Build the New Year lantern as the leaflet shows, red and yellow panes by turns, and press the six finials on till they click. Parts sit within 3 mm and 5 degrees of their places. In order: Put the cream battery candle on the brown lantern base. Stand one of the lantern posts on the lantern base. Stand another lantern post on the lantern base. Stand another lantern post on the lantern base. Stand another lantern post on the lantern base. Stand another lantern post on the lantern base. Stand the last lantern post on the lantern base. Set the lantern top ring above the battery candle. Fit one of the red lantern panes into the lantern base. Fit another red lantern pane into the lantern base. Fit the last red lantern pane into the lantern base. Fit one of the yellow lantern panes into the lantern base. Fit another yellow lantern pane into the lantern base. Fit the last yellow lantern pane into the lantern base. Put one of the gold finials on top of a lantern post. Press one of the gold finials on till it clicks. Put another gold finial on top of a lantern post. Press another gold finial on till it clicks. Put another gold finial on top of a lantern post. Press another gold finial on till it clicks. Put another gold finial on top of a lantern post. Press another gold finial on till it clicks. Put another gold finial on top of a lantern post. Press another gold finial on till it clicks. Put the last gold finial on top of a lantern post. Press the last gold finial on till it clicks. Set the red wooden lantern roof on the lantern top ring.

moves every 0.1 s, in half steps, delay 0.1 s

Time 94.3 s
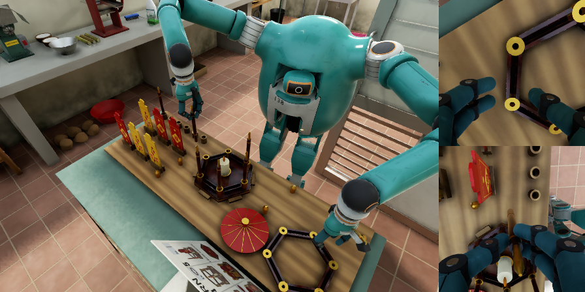C544 R472636431504600506565493576004t500489646i512510647m488511647e455559499 L573672328500600500406500467036t500527645i512474647m488474647e637595362

R537506442498500500500e514498436
R525506462
R511506483
hold
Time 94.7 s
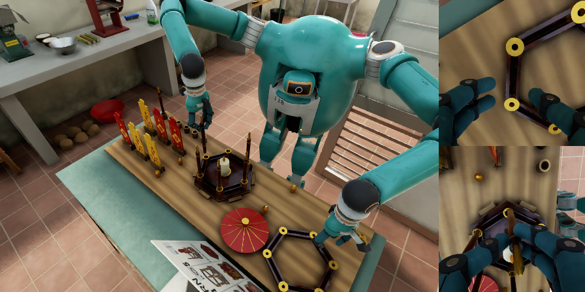C544 R481638418504600505565493576004t500489646i512510647m488511647e458559484 L573672328500600500406500467036t500527645i512474647m488474647e637595362

hold
hold
R500504498
R499510494
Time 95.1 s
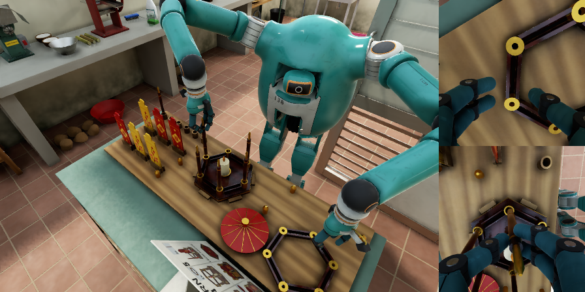C544 R481639417504600505565493576004t500489646i512510647m488511647e458559483 L573673329500600500406500467036t500527645i512474647m488474647e637595362

R500518496
R500526500
R502532502
R502532502498500502500
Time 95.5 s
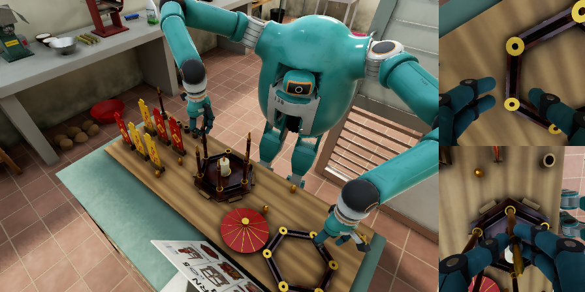C544 R481643417504600505565493576004t500489646i512510647m488511647e457561481 L573673328500600500406500467036t500527645i512474647m488474647e637595362

R502530502
R502524502
R502514502
hold
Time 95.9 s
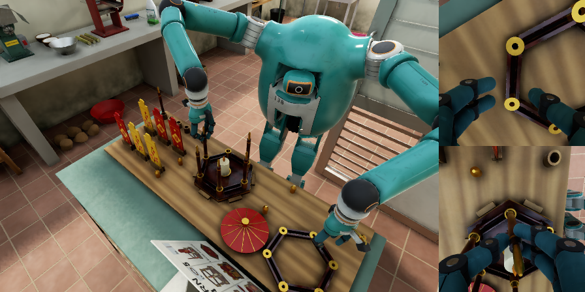C544 R482649417504600505565494576004t500489646i512510647m488511647e457563480 L573673328500600500406500467036t500527645i512474647m488474647e637595362

hold
R498500500t500502499i500498499m500498499
Rt500497499i500503499m500503499
Rt500492500i500508500m500508500
R500494500t500490500i500510500m500509500
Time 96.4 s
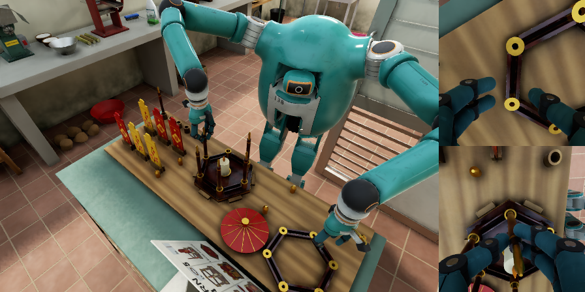C544 R481649417504600505565494576006t500488645i512511646m488512647e457563480 L573673328500600500406500467036t500527645i512474647m488474647e637595362

R500476500m500508500
R500452500m500504500
R500426502
R493414511t500501500i500499500m500499500e507464530
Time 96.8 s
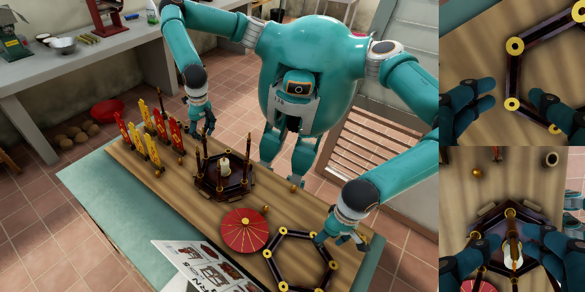C544 R481644417503600504565494576023t500479646i512520646m488520647e457561482 L573673328500600500406500467036t500527645i512474647m488474647e637595362

R471436539i500499500e497474556
R450472571e486496584
R438494588e483510600
R436504590
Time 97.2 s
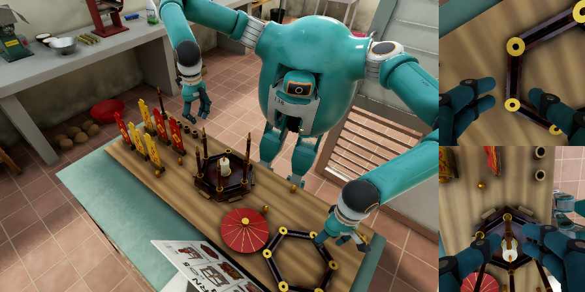C544 R474631428503600504565495576022t500480646i512519646m488519647e455558500 L573673328500600500406500467036t500527645i512474647m488474647e637595362

R438508590
R436508590
R436506588
R438506588502500500500
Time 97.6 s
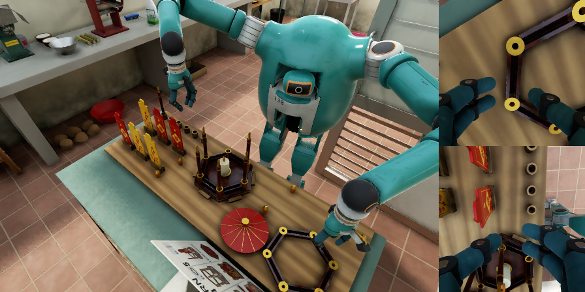C544 R460632448504600504565495576022t500480646i512519646m488519647e455563522 L573673328500600500406500467036t500527645i512474647m488474647e637595362

R438506588
R436506590
R436506590
R438506590502500500500
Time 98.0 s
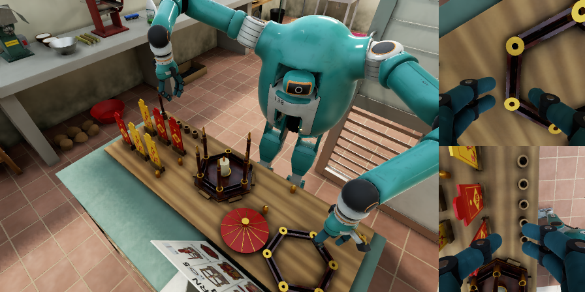C544 R448633465504600504565494576022t500480646i512519646m488519647e458567535 L573673328500600500406500467036t500527645i512474647m488474647e637595362

R438506588
R438506588e525522550
R439506584e522522542
R445508577e519516532
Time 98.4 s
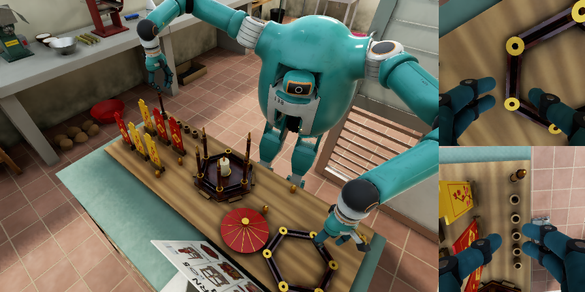C544 R432635486505600505565494576022t500480646i512519646m488519647e465573550 L573673328500600500406500467036t500527645i512474647m488474647e637595362

R461514556e512508519
R477516534
R489508513
hold
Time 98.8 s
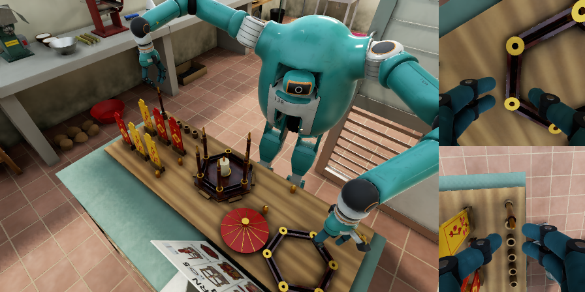C544 R425637496504600504565494576022t500480646i512519646m488519647e467574553 L573672328500600500406500467036t500527645i512474647m488474647e637595362

R500500500
R500500500
R500504500
R500520498
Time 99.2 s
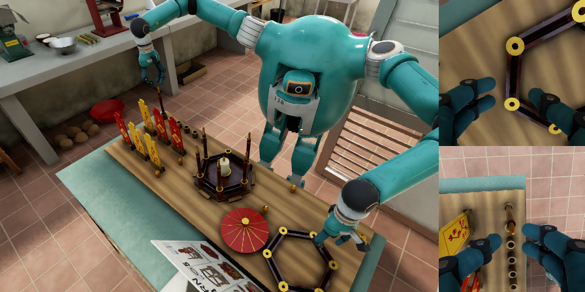C544 R424638497504600505565494576022t500480646i512519646m488519647e467574554 L573673329500600500406500467036t500527645i512474647m488474647e637595362

R500540498
R500558500
R500566500t500505500i500496500m500496500
R500556500t500506500i500495500m500495500
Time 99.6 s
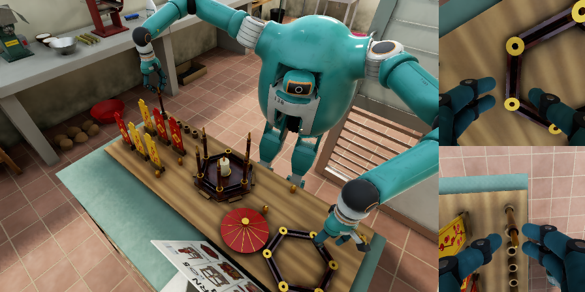C544 R424647497504600505565493576022t500480646i512519646m488519647e466573552 L573673328500600500406500467036t500527645i512474647m488474647e637595362

R500538500500500500500m500495500
R500520500t500506500i500495500m500495500
Rt500506500i500495500m500495500
Rt500506500i500495500m500495500
